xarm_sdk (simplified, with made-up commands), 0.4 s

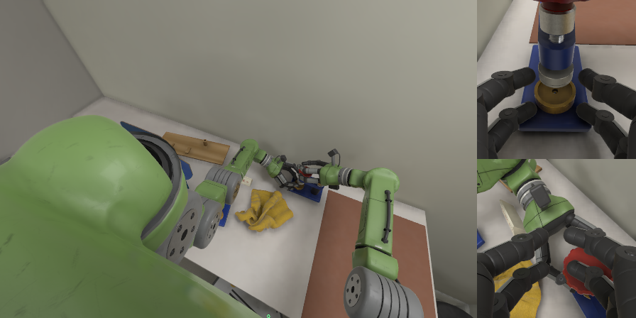R 567 110 1028, 7 81 -58, 94 -26 -24, 13, tips 18 -14 146, 18 14 147, -18 18 148, -18 -15 147. L 585 120 904, 21 -89 -40, -97 -22 0, 38, tips 19 27 146, 18 -27 146, -18 -27 147, -18 28 147. Base. Head 39 53. Camera 83 45 1645, 47 38 -80, 63 -78 0
right.set_servo_cartesian([567.0, 109.7, 1028.2, -157.5, -51.2, 56.8])
right.set_gripper_position(86)
right.move_thumb(18.1, -14.3, 146.2)
right.move_index(18.4, 14.5, 146.6)
right.move_middle(-18.4, 17.7, 147.5)
right.move_ring(-18.4, -15.1, 146.6)
left.set_servo_cartesian([585.5, 119.7, 904.3, -179.9, -66.7, -77.2])
left.set_gripper_position(256)
left.move_thumb(18.7, 26.9, 146.3)
left.move_index(18.4, -27.0, 146.3)
left.move_middle(-18.4, -27.1, 146.7)
left.move_ring(-18.4, 28.4, 146.8)
base.move(0.0, 0.0, 0.0)
head.move(39.0, 53.0)

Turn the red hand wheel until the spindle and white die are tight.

right.set_servo_cartesian([590.1, 119.6, 1020.6, -156.5, -50.5, 56.1])
right.move_index(18.4, 14.8, 146.7)
right.move_middle(-18.4, 16.5, 148.1)
right.move_ring(-18.4, -15.5, 146.8)
left.set_servo_cartesian([582.1, 117.9, 889.8, -180.4, -66.0, -76.9])
left.move_thumb(17.9, 27.1, 145.8)
left.move_index(18.4, -27.1, 146.2)
left.move_middle(-18.4, -29.7, 146.6)
left.move_ring(-18.4, 22.5, 146.8)
base.move(0.0, -0.1, 0.0)
